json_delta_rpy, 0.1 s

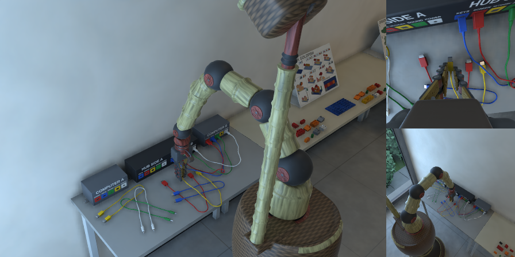R 603 81 39, 1 0 -100, -2 -100 0, 14. Base. Camera -592 879 1423, 65 -46 -61, -57 -82 3

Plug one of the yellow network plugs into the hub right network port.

{"arm": {"position": {"x": -9.7, "y": -4.7, "z": 18.4}, "rotation": {"roll": 0.0, "pitch": -0.2, "yaw": 0.5}, "grip": 0.07}}
